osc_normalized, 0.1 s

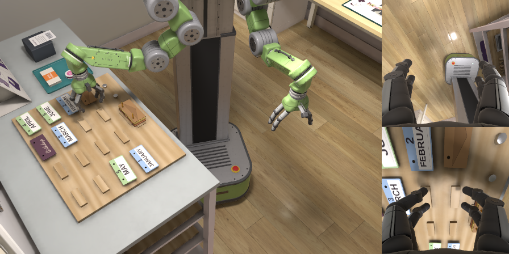R 111 -529 89, 0 1 -100, -47 89 1, 68, tips 18 -42 147, 18 42 146, -18 42 147, -18 -42 146. L 394 235 99, 0 0 -100, 0 -100 0, 126, tips 18 74 147, 18 -74 147, -18 -74 147, -18 74 147. Base. Camera 1338 -324 1285, -64 11 -76, 20 98 -2

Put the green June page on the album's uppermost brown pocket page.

[-0.030, -0.135, -0.019, 0.000, 0.000, 0.000, -0.08, 0.000, 0.000, 0.000, 0.000, 0.000, 0.000, 0.000, 0.000, 0.000, 0.000, 0.000, 0.000, 0.000, 0.000, 0.000, 0.000, 0.000, 0.000, -1.00, 0.000, 0.000, 0.000, 0.000, 0.000, 0.000, 0.000, 0.000, 0.000, 0.000, 0.000, 0.000, 0.000, 0.000, 0.000]
